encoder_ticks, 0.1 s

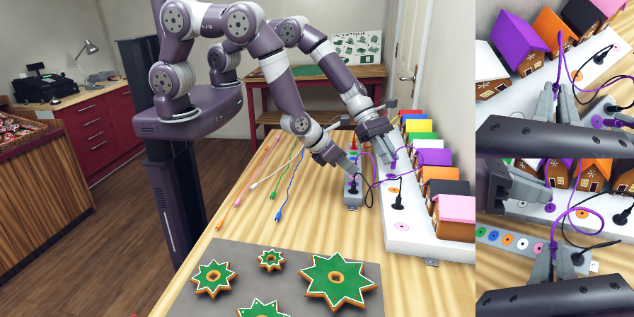R joints 0 25 62 76 143 30 15, 547 -119 938, 64 31 -71, 43 -90 0, 12. L joints -16 61 18 63 96 20 63, 650 -61 945, 49 -49 -72, -70 -71 1, 12. Torso joints 801. Base. Camera 543 -915 1359, -36 83 -43, 93 34 -11
2045,2328,2750,2914,3672,2389,2221,12,1863,2745,2250,2760,3141,2271,2763,12,801,0,0,2048

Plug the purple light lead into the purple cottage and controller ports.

2043,2346,2761,2897,3687,2396,2205,0,1862,2761,2262,2738,3161,2271,2743,0,802,0,0,2048
